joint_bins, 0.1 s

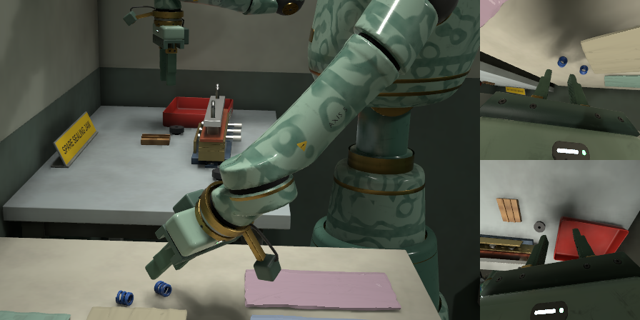R joints 30 34 -32 92 84 -123 -131, 447 -290 917, 1 -1 -100, 35 -94 1, 48. L joints 4 62 -40 58 163 -45 -101, 355 499 807, 55 -45 -71, 64 77 0, 32. Torso joints 448. Base. Camera 249 1390 1202, 2 -96 -27, -100 -2 3

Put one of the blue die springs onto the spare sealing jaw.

128 128 128 128 128 128 128 112 128 119 139 118 118 120 131 75 128 128 128 128
